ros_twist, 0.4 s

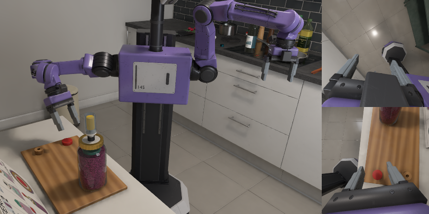R 421 -325 108, 31 40 -86, 80 -60 1, 64. L 343 475 314, 0 0 -100, 0 -100 0, 94. Base. Camera 1463 -9 687, -91 3 -42, 1 100 6

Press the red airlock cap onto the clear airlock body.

right_twist: {linear: {x: -0.018, y: -0.019, z: -0.098}, angular: {x: 0.00, y: 0.00, z: 0.00}}
right_gripper: {position: 0.064}
left_twist: {linear: {x: 0.000, y: 0.000, z: 0.000}, angular: {x: 0.00, y: 0.00, z: 0.00}}
left_gripper: {position: 0.094}
cmd_vel: {linear: {x: 0.000, y: 0.000}, angular: {z: 0.000}}
